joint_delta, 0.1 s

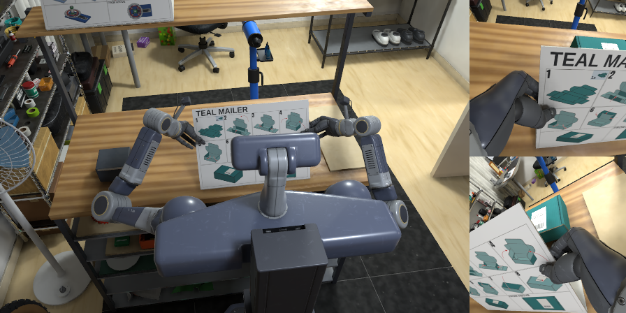R joints 62 58 -45 98 85 -80 62, 519 -217 1034, 5 90 -43, 93 -20 -30, 0, tips 15 38 124, 19 52 126, 4 51 125, -13 50 122, -29 49 109. L joints 52 78 -54 97 81 -88 70, 516 161 1035, -9 -66 -74, -93 -21 31, 0, tips 16 -38 124, 21 -51 125, 5 -51 126, -12 -53 122, -27 -49 110. Torso joints 482. Base. Camera -470 128 1926, 71 -6 -71, -11 -99 -2

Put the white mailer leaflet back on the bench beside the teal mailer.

R500500500500499500501501t500498500i500503500m500502500r500503500l500503500 L500501500500499499503501t500502500i500498500m501498500r500498500l500498500 B500500500
